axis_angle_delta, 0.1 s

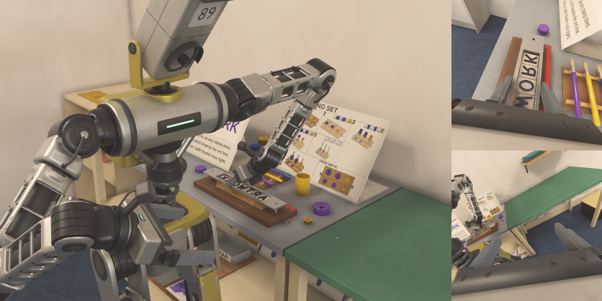R 388 -172 1141, 10 92 -38, 97 -18 -18, 110. L -166 413 860, -74 -1 -67, -1 100 -1, 57. Base. Camera 974 -579 1579, -72 59 -37, 64 77 0

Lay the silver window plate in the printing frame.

right position: 0.0 0.0 0.0
left position: 0.1 0.1 -0.3; rotation: 0.48 -0.85 -0.21 0.1; gripper: 4.7
base: 0.0 0.0 0.0
